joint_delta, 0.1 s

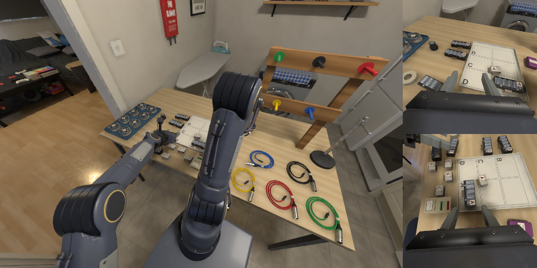R joints 73 6 -20 113 51 58 -131, 188 -547 904, 62 4 -79, 6 -100 0, 55. L joints -57 78 -2 54 44 15 118, 415 -471 919, 19 -82 -54, -97 -23 0, 57. Torso joints 461. Camera 10 -73 1476, 33 -61 -72, -88 -48 0

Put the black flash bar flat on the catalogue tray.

R502465490483464539539500 L500500499499500500501500
